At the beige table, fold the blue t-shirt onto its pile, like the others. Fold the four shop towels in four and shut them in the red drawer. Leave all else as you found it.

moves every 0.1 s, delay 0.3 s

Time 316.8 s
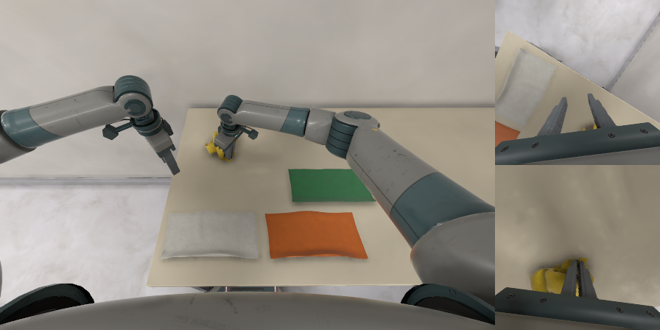C554 R484672379490599510444502417005e566592334 L441640343500600500435500576051e366576303 E500555

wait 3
R502497500 L501499500501500499500
R502490500 L500498500501501499500
R502479499 L500498501502502497500
R501466499501500500495 L499496502503503496500
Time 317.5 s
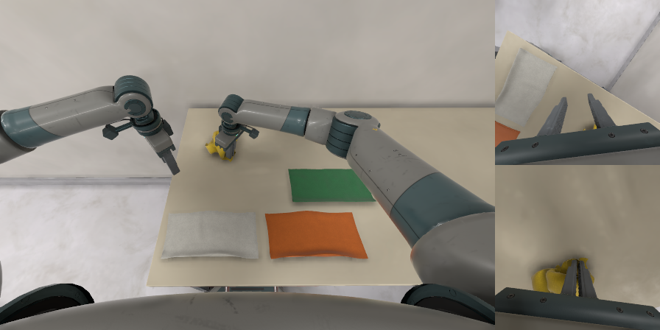C554 R485672380490599510444502417005e566592334 L441640343500600500435500576051e366576303 E500555

R501454498 L499496504505505494500
R502447498501498499500 L497495507506506492500
R503442497502496498500 L497495510508508489500
R504440496503493497500e506465510 L495494512509510487503
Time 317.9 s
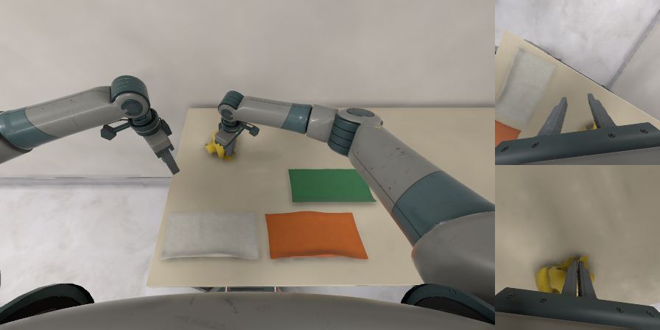C555 R485668379490599510444502417002e567590334 L441639343503600502436500577051e365576301 E500555

R506439495505490496500e507462510 L495494513509511486500
R508439494506488496500e509461509 L494493514510511485500
R509439493507486496500 L495493515510511485500
R509439493508486496500 L496494515510510484500
